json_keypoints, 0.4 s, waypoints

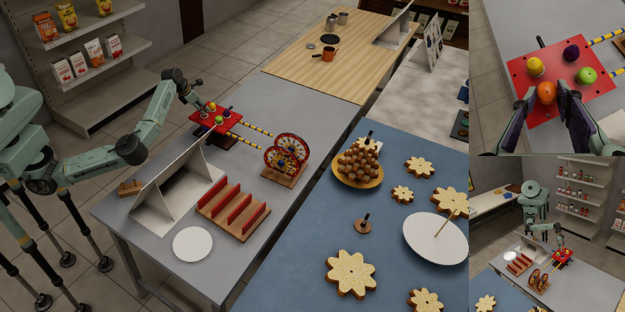R 720 520 182, 39 34 -85, 66 -75 0, 35. Base. Camera 1090 -729 1140, -12 70 -70, 99 17 0
{"arm": {"points": [673.4, 479.0, 284.2, 701.8, 541.0, 181.7, 738.0, 499.8, 181.6]}, "base": [0.0, 0.0, 0.000]}

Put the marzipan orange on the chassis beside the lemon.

{"arm": {"points": [673.9, 480.1, 268.5, 701.8, 540.7, 165.1, 737.5, 500.2, 165.1]}}
